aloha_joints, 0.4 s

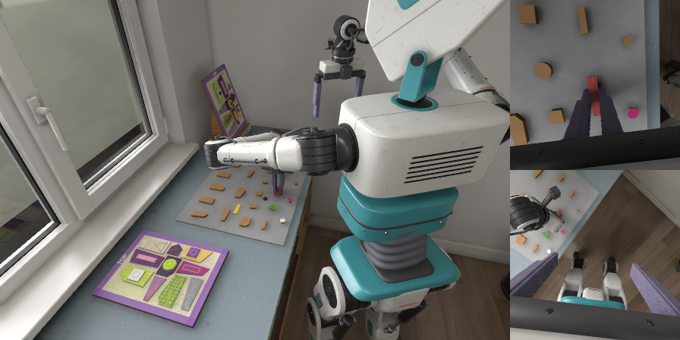R joints 117 6 -85 87 -63 98 -95, 370 40 1151, 0 0 -100, 0 -100 0, 128. L joints 65 47 -90 100 -110 76 25, 433 222 778, 0 -1 -100, -51 -86 1, 14. Torso joints 390. Base. Camera -491 485 1590, 80 -14 -59, -21 -98 -4
[1.134, 0.813, -1.565, 1.747, -1.924, 1.318, 0.441, 0.11, 2.049, 0.102, -1.487, 1.525, -1.098, 1.712, -1.663, 1.00, 0.390, 0.000, 0.000, 0.000]

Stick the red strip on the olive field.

[1.157, 0.826, -1.551, 1.776, -1.904, 1.349, 0.447, 0.08, 2.049, 0.103, -1.487, 1.526, -1.098, 1.712, -1.662, 1.00, 0.390, 0.000, 0.000, 0.000]
